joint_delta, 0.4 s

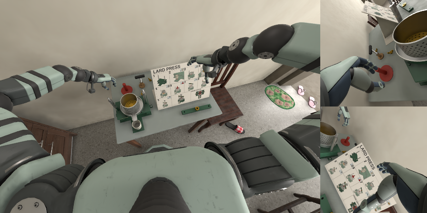R joints 161 56 30 128 43 -6 -48, 449 -234 349, 0 0 -100, 91 41 0, 81, tips 13 -25 94, 17 104 95, 4 104 96, -10 104 93. L joints 106 46 46 82 21 -24 -97, 573 247 172, 1 1 -100, -57 82 0, 34, tips 12 -16 105, 20 -63 106, 5 -62 105, -8 -34 55. Torso joints 827. Base. Head -8 64. Camera 116 -8 738, 43 -6 -90, -14 -99 0

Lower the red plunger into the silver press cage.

Rt500500500i500500500m500500500r500500500 L461445546491521665694510t500505500i500495500m501495500r500500499 B500500500 E500500
